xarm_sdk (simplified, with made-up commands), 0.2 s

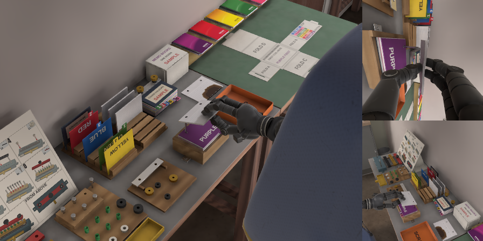R 630 -141 947, 92 29 -25, 24 7 97, 0, tips 0 -10 176, 15 11 178, -15 10 178. Base. Camera -295 657 2028, 59 -44 -67, -59 -81 0
arm.set_servo_cartesian([629.6, -140.8, 947.2, 104.7, -0.4, 107.3])
arm.set_gripper_position(0)
arm.move_thumb(0.0, -10.3, 176.1)
arm.move_index(15.2, 10.5, 177.8)
arm.move_middle(-15.2, 10.4, 177.9)
base.move(0.0, 0.0, 0.0)

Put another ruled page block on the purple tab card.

arm.set_servo_cartesian([630.4, -140.2, 940.9, 104.8, -0.1, 106.8])
arm.move_thumb(0.0, 17.3, 160.6)
arm.move_index(15.2, -11.4, 166.9)
arm.move_middle(-15.2, -12.3, 167.1)
base.move(0.0, -0.1, 0.0)
